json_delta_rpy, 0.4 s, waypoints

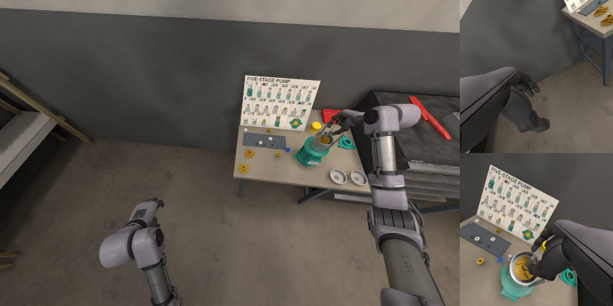R 583 -524 1028, 0 24 -97, 98 -21 -5, 14, tips 13 27 124, 22 67 125, 5 45 63, -12 43 56, -28 40 51. L 347 262 915, -1 6 -100, -100 2 1, 59, tips 15 -10 125, 24 -84 126, 5 -84 125, -14 -85 122, -36 -84 109. Base. Camera 225 -9 1574, 48 -7 -87, -14 -99 0

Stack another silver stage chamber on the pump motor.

{"right": {"position": {"x": -0.6, "y": 0.0, "z": 30.9}, "rotation": {"roll": 0.1, "pitch": 0.2, "yaw": 0.5}, "thumb": {"thumb_x": 0.1, "thumb_y": -0.2, "thumb_z": 0.0}, "index": {"index_x": 0.0, "index_y": -1.0, "index_z": 1.0}, "middle": {"middle_x": 0.0, "middle_y": -1.0, "middle_z": 8.6}, "ring": {"ring_x": 0.1, "ring_y": -2.0, "ring_z": 8.3}, "little": {"little_x": 0.3, "little_y": -2.3, "little_z": 7.3}}, "left": {"position": {"x": -0.4, "y": 0.2, "z": -0.2}, "thumb": {"thumb_x": 0.1, "thumb_y": 0.3, "thumb_z": 0.0}, "index": {"index_x": 0.1, "index_y": -0.2, "index_z": -0.1}, "middle": {"middle_x": 0.0, "middle_y": 0.2, "middle_z": 0.5}, "ring": {"ring_x": -0.3, "ring_y": 0.2, "ring_z": 0.0}, "little": {"little_x": 0.4, "little_y": -0.1, "little_z": 0.0}}, "base": {"forward": 0.0, "left": -0.4, "turn_left": 0.0}}
